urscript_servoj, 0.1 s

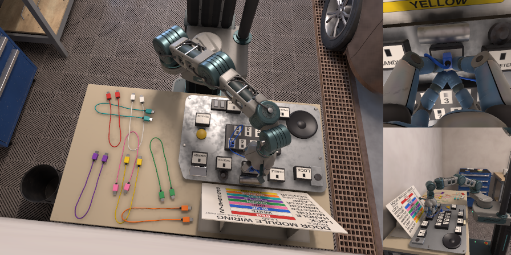R joints 55 -101 60 39 18 80 168, 551 224 77, 5 -3 -100, -75 -66 -2, 6, tips 0 -16 155, 20 0 157, 0 9 151, -9 0 151. Torso joints 592. Base. Camera 830 6 1074, -38 -3 -93, -11 99 1
servoj([0.9575, -1.7652, 1.0412, 0.6818, 0.3104, 1.3972, 2.9237])
rq_move(246)
set_thumb([0.000, -0.016, 0.155])
set_index([0.020, 0.000, 0.157])
set_middle([0.000, 0.009, 0.151])
set_ring([-0.009, 0.000, 0.151])
set_torso([0.592])
set_base([0.000, 0.000, 0.0000])

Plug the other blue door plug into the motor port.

servoj([0.9749, -1.7822, 1.0777, 0.6437, 0.3090, 1.3997, 2.9243])
rq_move(255)
set_thumb([0.000, 0.003, 0.144])
set_index([-0.015, 0.000, 0.134])
set_middle([0.000, -0.012, 0.137])
set_ring([0.012, 0.000, 0.136])
set_torso([0.593])
set_base([0.000, 0.000, -0.0001])
